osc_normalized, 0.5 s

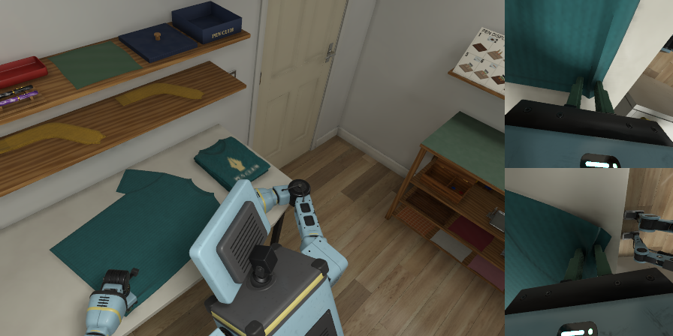R 470 -186 14, 1 0 -100, -99 -13 -1, 22. L 510 309 14, 0 0 -100, -99 -13 0, 22. Base. Camera -223 520 1456, 46 -55 -70, -71 -70 8

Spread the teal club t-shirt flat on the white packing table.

[0.000, 0.000, 0.000, 0.000, 0.000, 0.000, 0.69, -0.001, 0.003, -0.003, 0.000, -0.009, 0.001, 0.70, 0.000, 0.000, 0.000]
